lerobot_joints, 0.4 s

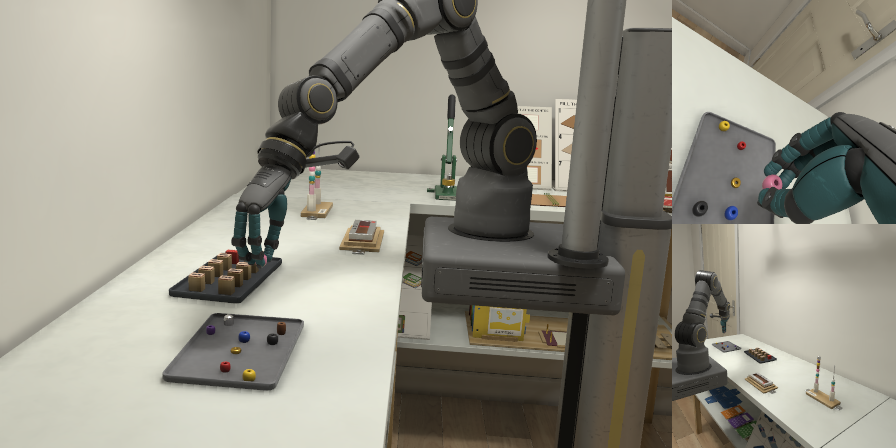R joints -35 25 14 100 11 20 -25, 382 404 924, 0 0 -100, 47 88 0, 9, tips 13 28 104, 20 49 106, 5 50 105. Torso joints 517. Base. Camera 181 1262 1174, 12 -97 -23, -99 -13 3
{"j1.pos": -35.2, "j2.pos": 25.4, "j3.pos": 14.0, "j4.pos": 100.0, "j5.pos": 10.9, "j6.pos": 19.7, "j7.pos": -25.3, "grip.pos": 11, "thumb_x.pos": 12.7, "thumb_y.pos": 27.9, "thumb_z.pos": 104.3, "index_x.pos": 20.0, "index_y.pos": 49.2, "index_z.pos": 105.8, "middle_x.pos": 5.2, "middle_y.pos": 49.8, "middle_z.pos": 105.3, "t1.pos": 516.6, "forward.pos": 0.0, "left.pos": 0.0, "turn_left.pos": 0.0}

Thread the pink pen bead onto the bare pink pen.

{"j1.pos": -26.2, "j2.pos": 12.8, "j3.pos": 10.4, "j4.pos": 101.4, "j5.pos": 14.0, "j6.pos": 31.2, "j7.pos": -25.0, "grip.pos": 0, "thumb_x.pos": 13.5, "thumb_y.pos": 32.2, "thumb_z.pos": 103.2, "index_x.pos": 19.5, "index_y.pos": 47.2, "index_z.pos": 105.2, "middle_x.pos": 5.0, "middle_y.pos": 48.7, "middle_z.pos": 105.0, "t1.pos": 516.6, "forward.pos": 0.0, "left.pos": -0.1, "turn_left.pos": 0.0}
